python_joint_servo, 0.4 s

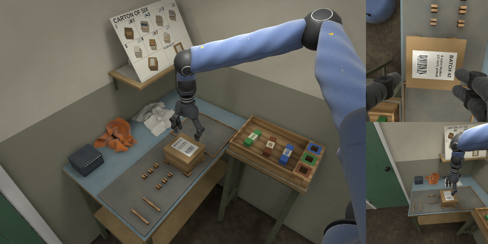R joints 112 41 -121 102 -72 13 133, 771 -301 215, -3 -1 -100, 97 25 -3, 84, tips 0 -53 177, 15 54 179, -15 54 179. Torso joints 750. Base. Camera 147 193 988, 60 -45 -67, -60 -80 0
arm.servo_j([1.955, 0.724, -2.117, 1.773, -1.263, 0.234, 2.320])
arm.gripper.move(0.084)
arm.move_thumb(0.000, -0.053, 0.177)
arm.move_index(0.015, 0.054, 0.179)
arm.move_middle(-0.015, 0.054, 0.179)
torso.move(0.750)
base.move(0.000, 0.000, 0.000)

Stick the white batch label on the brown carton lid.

arm.servo_j([1.968, 0.748, -2.105, 1.809, -1.259, 0.215, 2.332])
arm.gripper.move(0.090)
arm.move_thumb(0.000, -0.057, 0.177)
arm.move_index(0.015, 0.056, 0.178)
arm.move_middle(-0.015, 0.056, 0.178)
